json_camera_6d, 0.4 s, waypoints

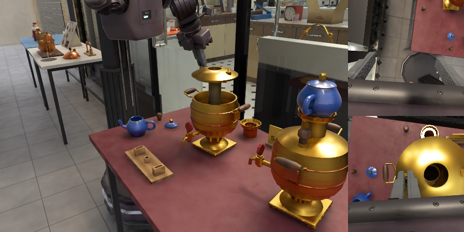R 98 -188 973, 34 70 63, 70 26 -66, 5. L 202 -534 1388, 18 98 -2, -82 14 -55, 110. Base. Camera 540, -4 -92 -40
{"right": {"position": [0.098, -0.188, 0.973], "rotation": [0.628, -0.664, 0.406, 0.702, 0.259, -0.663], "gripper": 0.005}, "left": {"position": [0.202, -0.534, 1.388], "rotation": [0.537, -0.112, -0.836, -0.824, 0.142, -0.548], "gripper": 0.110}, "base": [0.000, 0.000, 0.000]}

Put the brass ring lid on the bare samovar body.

{"right": {"position": [0.101, -0.167, 0.983], "rotation": [0.627, -0.668, 0.401, 0.695, 0.247, -0.675], "gripper": 0.000}, "left": {"position": [0.202, -0.534, 1.388], "rotation": [0.537, -0.112, -0.836, -0.824, 0.142, -0.548], "gripper": 0.110}, "base": [0.000, 0.000, 0.000]}
